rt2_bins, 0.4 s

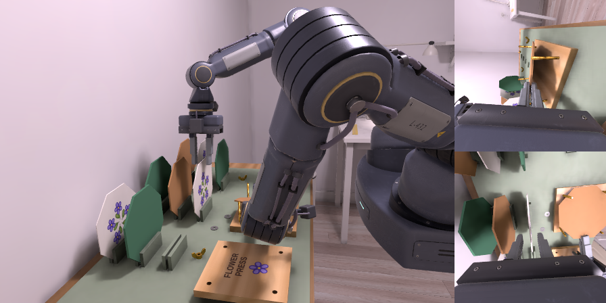R 580 -4 991, 0 15 -99, -100 0 0, 30. L 405 71 907, 15 -93 -32, 0 33 -95, 3. Base. Camera 299 776 1252, 25 -93 -28, -97 -24 -5

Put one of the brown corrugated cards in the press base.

0 128 128 128 128 128 128 255 128 128 125 128 128 128 186 128 128 128
